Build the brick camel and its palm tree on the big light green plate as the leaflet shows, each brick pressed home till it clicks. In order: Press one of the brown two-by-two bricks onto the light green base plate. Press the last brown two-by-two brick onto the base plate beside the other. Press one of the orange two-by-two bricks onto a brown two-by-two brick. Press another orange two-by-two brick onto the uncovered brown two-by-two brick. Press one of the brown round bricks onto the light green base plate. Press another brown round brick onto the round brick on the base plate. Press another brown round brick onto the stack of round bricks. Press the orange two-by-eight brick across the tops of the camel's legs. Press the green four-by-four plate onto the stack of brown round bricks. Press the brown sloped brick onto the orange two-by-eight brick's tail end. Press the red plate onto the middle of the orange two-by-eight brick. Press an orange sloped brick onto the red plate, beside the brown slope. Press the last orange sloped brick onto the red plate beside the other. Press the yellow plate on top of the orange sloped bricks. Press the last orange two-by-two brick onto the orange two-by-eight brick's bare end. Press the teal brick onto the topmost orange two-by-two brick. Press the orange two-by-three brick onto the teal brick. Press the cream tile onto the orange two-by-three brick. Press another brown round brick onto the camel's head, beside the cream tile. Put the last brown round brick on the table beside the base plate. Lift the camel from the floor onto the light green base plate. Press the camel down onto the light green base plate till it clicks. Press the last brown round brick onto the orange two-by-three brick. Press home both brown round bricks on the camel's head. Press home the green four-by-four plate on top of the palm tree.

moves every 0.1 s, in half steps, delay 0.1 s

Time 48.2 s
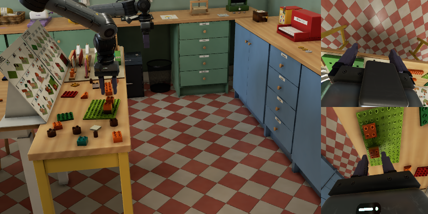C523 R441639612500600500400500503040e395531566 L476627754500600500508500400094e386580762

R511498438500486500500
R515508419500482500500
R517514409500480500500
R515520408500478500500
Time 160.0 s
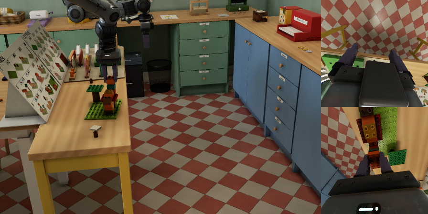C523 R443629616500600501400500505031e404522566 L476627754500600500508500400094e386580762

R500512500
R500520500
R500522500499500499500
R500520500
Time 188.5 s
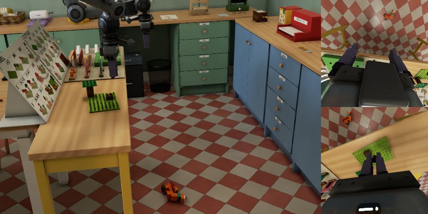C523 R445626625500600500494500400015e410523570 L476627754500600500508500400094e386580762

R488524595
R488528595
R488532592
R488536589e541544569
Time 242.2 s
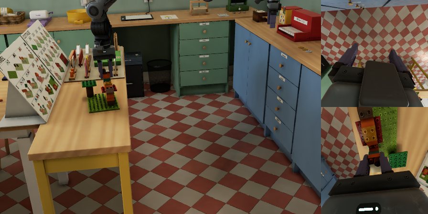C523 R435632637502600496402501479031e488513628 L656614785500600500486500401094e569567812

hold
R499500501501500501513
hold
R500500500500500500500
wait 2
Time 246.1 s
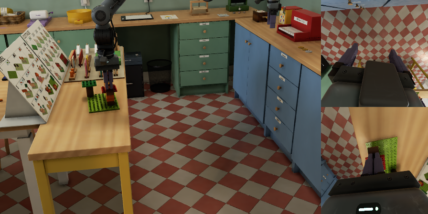C523 R441635612500600500402500479007e492512625 L656614785500600500486500401094e569567812

R501504501
hold
R500502500
R500498500
R500496500
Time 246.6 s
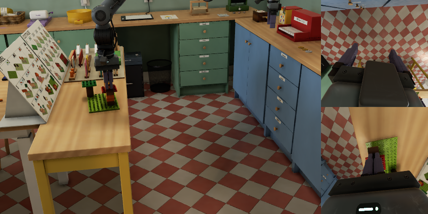C523 R441635612500600500402500479007e492512625 L656614785500600500486500401094e569567812

R500496500
hold
hold
hold
R500500500500500500535
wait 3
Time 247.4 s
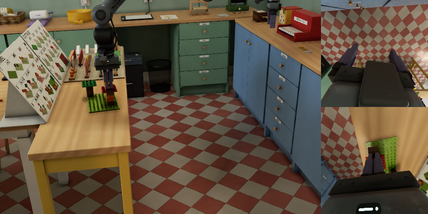C523 R441634612500600500402499479007e493512625 L656614785500600500486500401094e569567812

hold
hold
hold
hold
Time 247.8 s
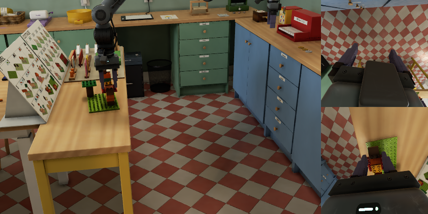C523 R441634612500600500402499479042e493512625 L656614785500600500486500401094e569567812

R499500507
R496500516
R496502524500502500500
R496502530
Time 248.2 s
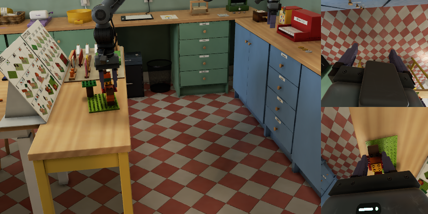C523 R441634614500600500402500479042e493512625 L656614785500600500486500401094e569567812

R496506524
R497514511
R500514503
R501508499
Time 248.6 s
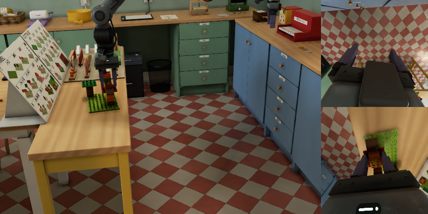C523 R440636618500600500402500480042e492513626 L656614785500600500486500401094e569567812

hold
R500500500
hold
R500502500
R500506500
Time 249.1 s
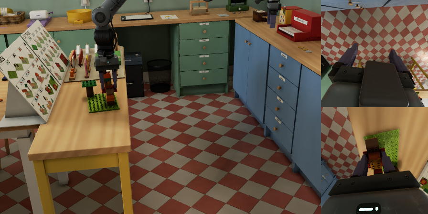C523 R440637618500600500402500480042e492513626 L656614785500600500486500401094e569567812

R500508500
R500508500
R500506500
R501506501
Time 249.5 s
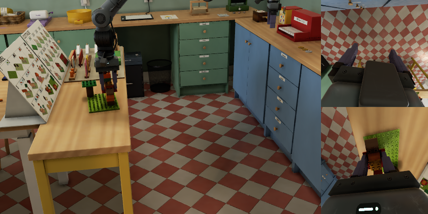C523 R440638618500600500402500480042e491514627 L656614785500600500486500401094e569567812

hold
R501506504
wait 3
R503506506
hold
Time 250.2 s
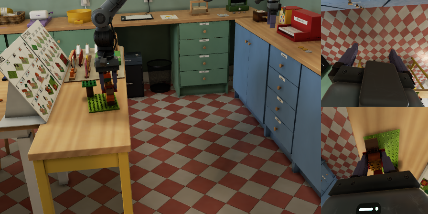C523 R440638618500600499402500480042e491514627 L656614785500600500486500401094e569567812

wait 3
R504508507
R503510508
R503514508
R503516508
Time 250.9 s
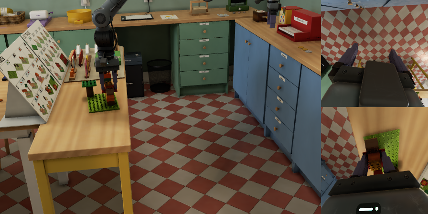C523 R440638618500600499402499480042e491514627 L656614784500600500486500401094e569567812

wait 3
R504516510
hold
R504516513
hold
hold
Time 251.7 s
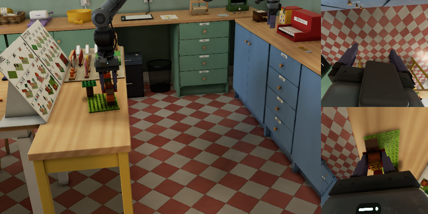C523 R440638618500600499402500480042e491514627 L655614784500600500486500401094e569567812

R503512508
R501508504
R500504503
R500500503
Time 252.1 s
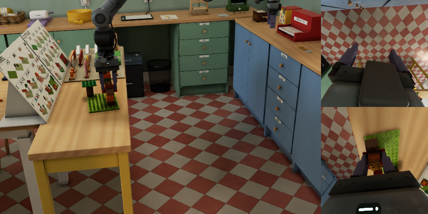C523 R440638618500600499402500480042e491514627 L656614785500600500486500401094e569567812

R499498501
R500492500
R500482497
R501474499
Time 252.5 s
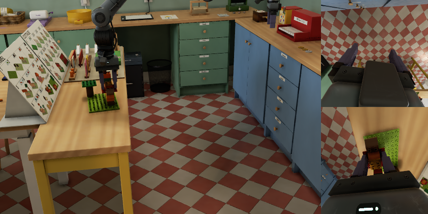C523 R440637619500600500402500480042e491514626 L656614785500600500486500401094e569567812

R500460500
R501448501500502500500
R508454503500510503500
R518468507499520507500
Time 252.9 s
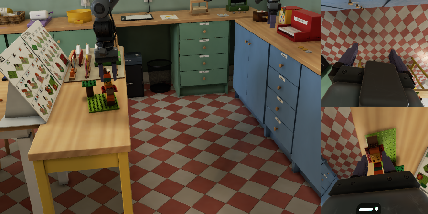C523 R441626619498600499401498483042e496505621 L655614785500600500486500401094e569567812

R526480511497526511500
R527488513496530516500
R527492513493532516500
R528494514493532516500
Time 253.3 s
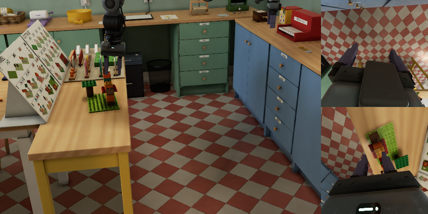C523 R447623621488599497401488506042e505498617 L656614785500600500486500401094e569567812

R526496514493532516500
R524500513492530517500
R521500513490528518500
R523502511487528518500
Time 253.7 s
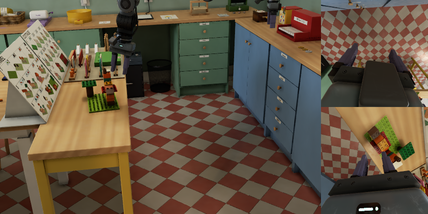C523 R452622624474596494408477530042e512493614 L656614785500600500486500401094e569567812

R521504513486530517500
R520504514486528517500
R518506513485526518500
R518508513485526518500
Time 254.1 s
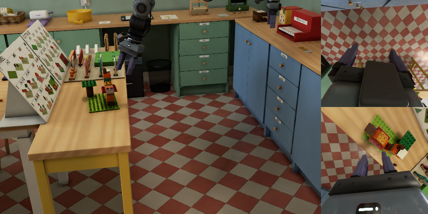C523 R456623627460591491420470552042e514492614 L656614785500600500486500401094e569567812

R517508514485526518500
R516510513483526520500
R513512513480524520500
R513512513480522520500
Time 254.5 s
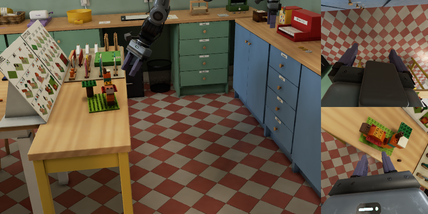C523 R460625630447584489435468569042e514494614 L656614785500600500486500401094e569567812

R511514514479522521500
R509514511477522520500
R507516513477520520500
R504518513476518521500e499572521
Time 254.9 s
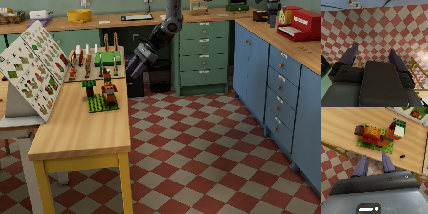C523 R462628632433573486453472584042e512504616 L656614785500600500486500401094e569567812

R501522513475516523500
R500524511476516524500
R494524511476514524500
R490526510475512523500
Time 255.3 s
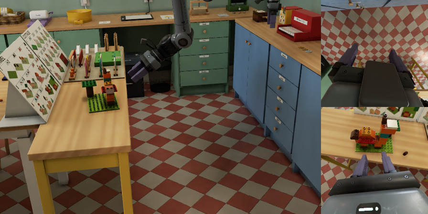C523 R462633635420557484468482593042e512521622 L656614785500600500486500401094e569567812

R483534509475510523500
R473540507476508524500
R459542504480506523500
R449544500485504518500
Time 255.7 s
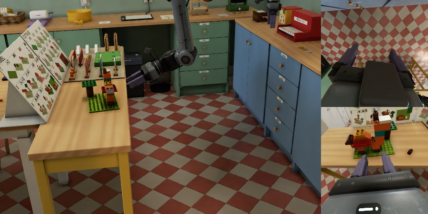C523 R456642637409536481479496598042e514545638 L656614785500600500486500401094e569567812

R456534496490502510500
R469520494496500504500
R483510492
hold
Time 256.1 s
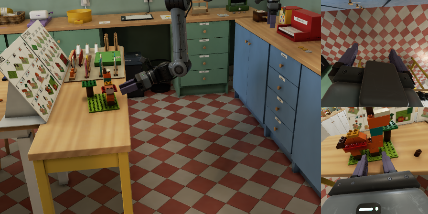C523 R449647636407530481480500598042e515553648 L656614785500600500486500401094e569567812

R500500500
hold
R497500500
R489506497
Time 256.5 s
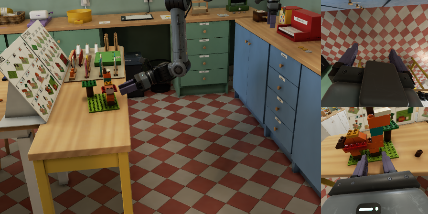C523 R448647636407530481480500598042e515553648 L656614785500600500486500401094e569567812

R476510496
R466512495499498499500
R462514493
R465512493
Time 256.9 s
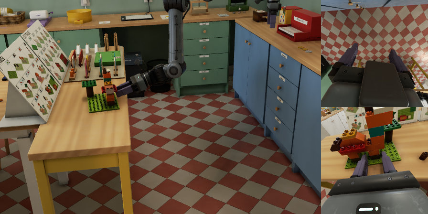C523 R443649635407531480479501598042e514555650 L656614785500600500486500401094e569567812

R473510496
R486506497
hold
hold
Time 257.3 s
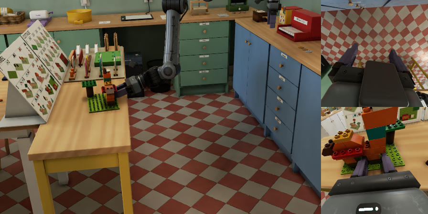C523 R438651634407531480479501598042e512557654 L656614785500600500486500401094e569567812

R499500499
R494502497
R496502499500498500460
hold
hold
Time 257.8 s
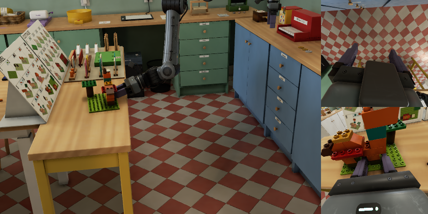C523 R437651634407531479478500598042e512557655 L656614785500600500486500401094e569567812

hold
hold
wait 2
R500502500
hold
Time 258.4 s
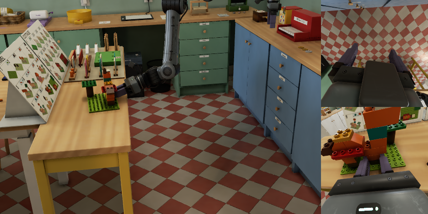C523 R437651634407531479478500598031e512557655 L656614785500600500486500401094e569567812

R500504500
R500506500
hold
R500506503500500497500
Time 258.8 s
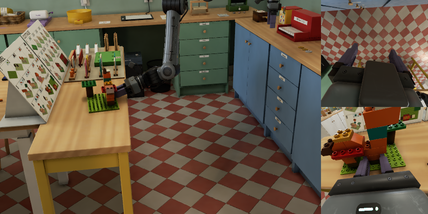C523 R437651634407530479478500598031e512558656 L656614785500600500486500401094e569567812

hold
hold
hold
R500504503499500499500
R500504503497500497500
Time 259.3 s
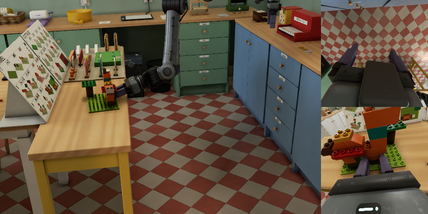C523 R437651634407530479478501598031e512558655 L656614785500600500486500401094e569567812

R500504503497500497500
R500504503497500497500
hold
hold
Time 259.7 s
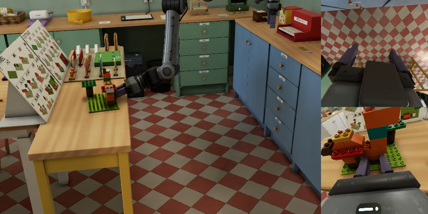C523 R437652634407531478478503597031e512557655 L656614785500600500486500401094e569567812

R501502501
R500500500499500499511
hold
R500500500500500500500
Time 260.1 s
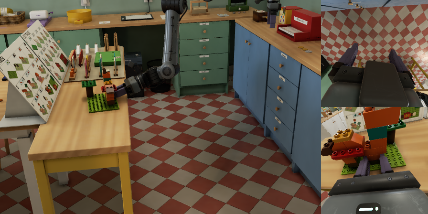C523 R437652634408531478478504597031e512557654 L656614785500600500486500401094e569567812

hold
hold
hold
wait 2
R514496503
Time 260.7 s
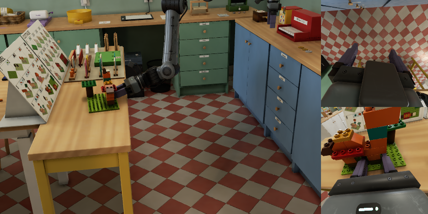C523 R437652634408531478478504597042e512557654 L656614785500600500486500401094e569567812

R530490507
R544486510
R552482512
R558474512503500497500
